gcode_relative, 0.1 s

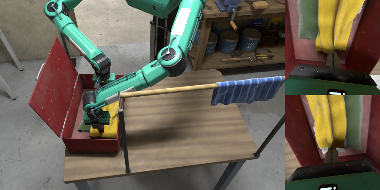R 513 34 86, -1 2 -100, 56 -83 -2, 2. L 698 156 70, -3 6 -100, -56 83 7, 2. Base. Camera 1095 692 1091, -52 -38 -77, -59 81 0

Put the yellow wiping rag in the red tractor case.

T1 G91 G1 X-2.0 Y2.8 Z-3.3 A0.3 B0.1 C0.0 S0.0
T2 G91 G1 X-1.9 Y3.3 Z-3.4 A0.0 B0.2 C0.0 S0.0
